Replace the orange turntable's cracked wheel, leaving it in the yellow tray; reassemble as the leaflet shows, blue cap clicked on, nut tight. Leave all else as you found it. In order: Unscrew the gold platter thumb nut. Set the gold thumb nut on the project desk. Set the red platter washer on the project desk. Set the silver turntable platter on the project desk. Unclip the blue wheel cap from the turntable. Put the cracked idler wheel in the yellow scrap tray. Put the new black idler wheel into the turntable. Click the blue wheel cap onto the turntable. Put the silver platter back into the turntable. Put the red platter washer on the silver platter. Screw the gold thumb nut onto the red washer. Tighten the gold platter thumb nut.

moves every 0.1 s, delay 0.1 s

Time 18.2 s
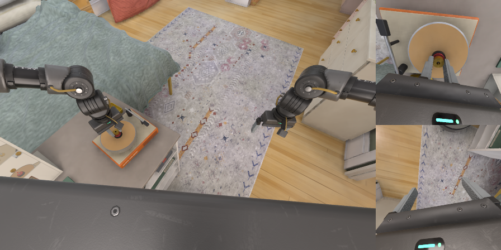C560 R588659331501600500400500509110e636567295 L420663332500600501428500431025e379558313

hold
L503500500500477500500
L503500500500454500500
L503500500500444500500
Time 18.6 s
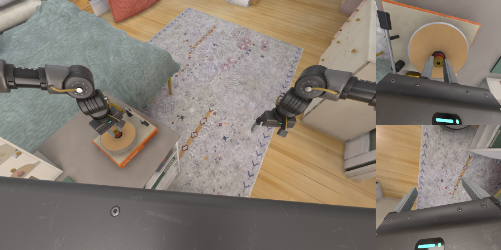C560 R588658331501600500400500509110e636567295 L420663332500600500445500417024e379558313

L503500500500444500500
L503500500500443500500e485504486
L503500500501443500500
L503500500501444500500
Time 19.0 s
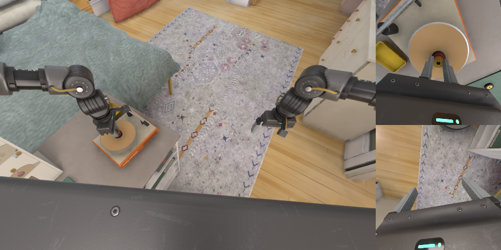C560 R588658331501600500400500509110e636567295 L420663332500600500523500403024e379561312

L503500500500444500500
L503500500500444500500
L503500500501444500500e486505486
L503500500501444500500
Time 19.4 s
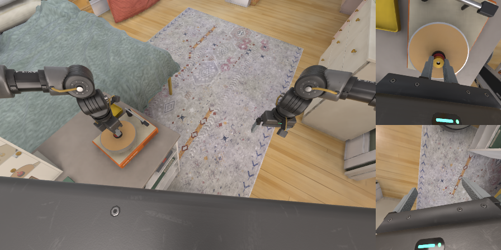C560 R588659331501600500400501509110e636567295 L420663332500600500587500450024e378564311

L503500500501443500500
L503500500501443500500
L503500500500444500500e486503486
L503500500500444500500
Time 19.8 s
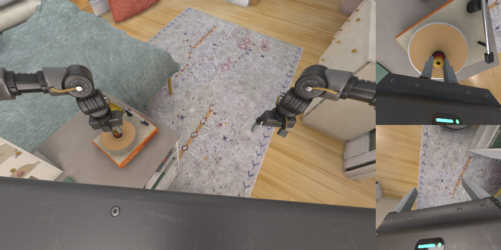C560 R588658331501600500400500509110e636567295 L420663332500600500595500531024e377565310

L503500500500444500500
L503500500500444500500
L503500500501444500500e487504486
L503500500501444500500
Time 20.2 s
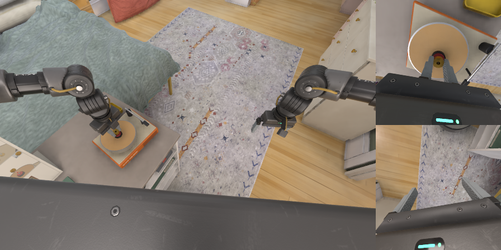C560 R588658331501600500400501509110e636567295 L420663332500600500542500591024e377567309

L503500500500444500500
L503500500500444500500
L503500500501444500500e487503486
L503500500501443500500
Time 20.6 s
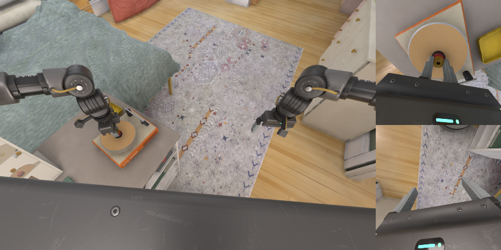C560 R588658331501600500400500509110e636567295 L420663332500600500463500593024e377569308

L503500500501443500500
L503500500501444500500e487503486
L503500500501445500500
L503500500501444500500
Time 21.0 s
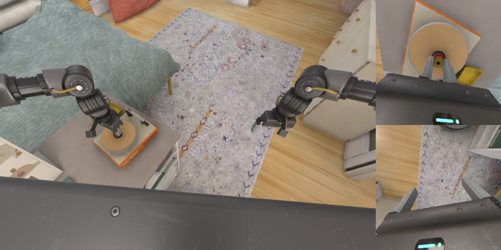C560 R588658331501600500400500509110e636567295 L420663332500600500407500536024e376571307

L503500500500447500510
L503500500500466500500
hold
hold
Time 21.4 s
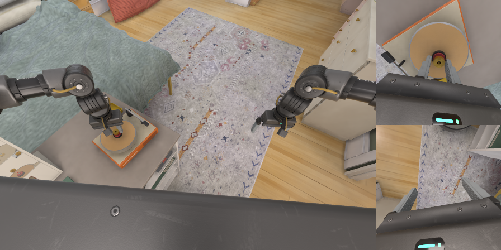C560 R588658331500600500400500509110e636567295 L421663332500600500403500476034e376573307

L501501499500504500500
L502501499500523500500e487494489
L502500499500543500500
L503500500500553500500
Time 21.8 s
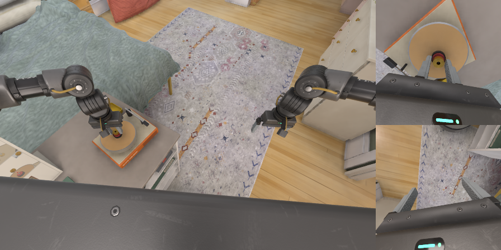C560 R588658331501600500400500509110e636567295 L420663332500600501400500498034e376572307

L502500499499556500500
L502500499500557501500
L502501499500556500500e489492491
L503501499499555500500
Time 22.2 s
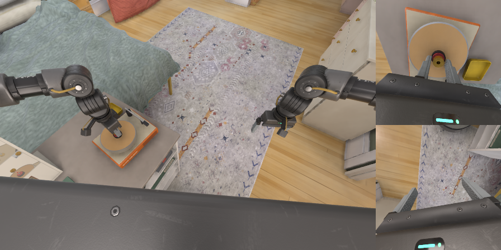C560 R588658331500600500400500509110e636567295 L420663332500600501430499572034e376571307

L503500500499556501500
L502500500500556501500
L502500500500556500500
L502501499500556500500
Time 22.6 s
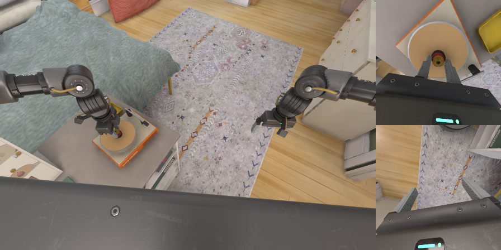C560 R588659331500600500400500509110e636567295 L420663332500600500505500600034e376568308

L502501499500556500500e487494489
L502500499500556500500
L503500500499556501500
L502501500499556501500
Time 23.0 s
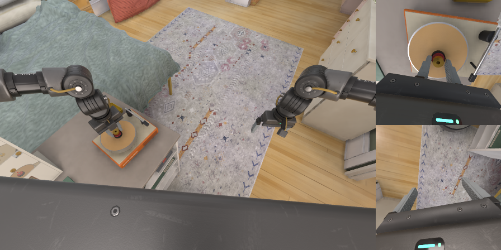C560 R588658331501600500400500509110e636567295 L420663332500600501577500564034e377566309

L502501500500556500500
L502500499500556500500e488493490
L502500499500556500500
L503500499499556500500
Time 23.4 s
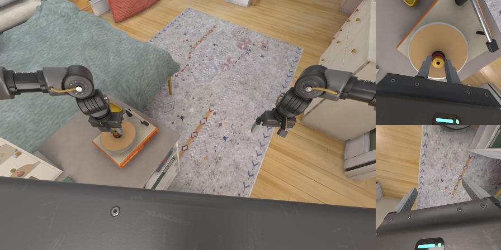C560 R588658331501600500400500509110e636567295 L420663332500600501599501487034e377564310

L503501499499556500500
L502500500500556500500
L501500500500556500500e490495491
L502501500500556501500
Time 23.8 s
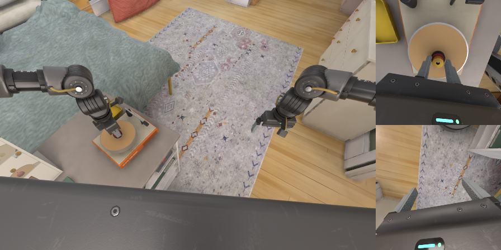C560 R588659331500600500400500509110e636567295 L420663332500600500558500419034e377563310

L503501500500556500500
L502500499499556500500
L502500499499555500500e489494491
L502501500500555500500
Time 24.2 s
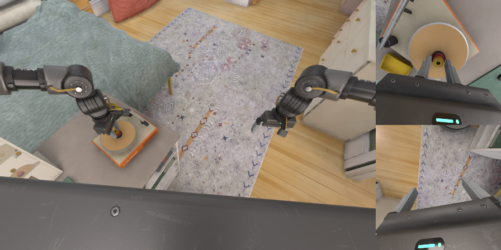C560 R588658331500600500400500509110e636567295 L420662332500600500480500402034e378560312

L502501500500553501500
L502501499500533501500
L502500500499513500500
hold
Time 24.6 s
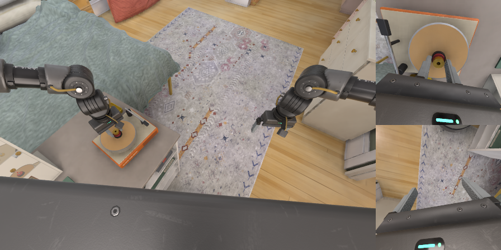C560 R588658331500600500400500509110e636567295 L420663332500600501428500431034e379558313

L502500500500500500466
hold
hold
hold
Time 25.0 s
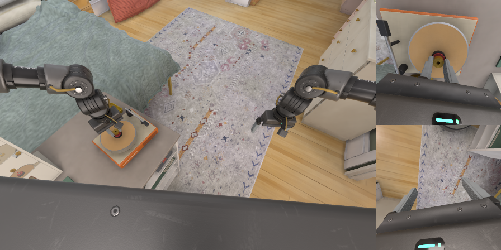C560 R588658331501600500400500509110e636567295 L420662332500600501427500431025e379558313

hold
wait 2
L503501500500477500500
L503501500500454500500
L503500500500445500500e485505486
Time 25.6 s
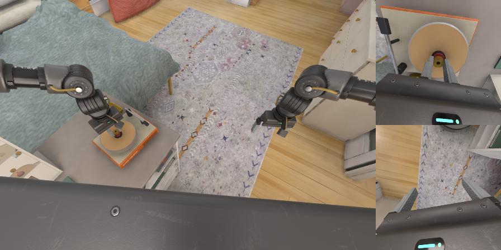C560 R588658331501600500400500509110e636567295 L420662332499600501437500423024e379559313

L503500500500443499500
L503500500500443499500
L503500500500443500500
L503500500500444500500e485504486
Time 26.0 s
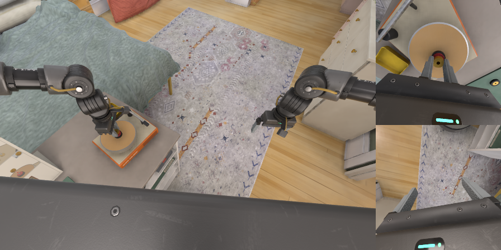C560 R588659331501600500400500509110e636567295 L420663332500600500513500401024e378561311

L503500500501444500500
L503500500501444500500
L503500500501444500500
L503500499501443500500e486503486
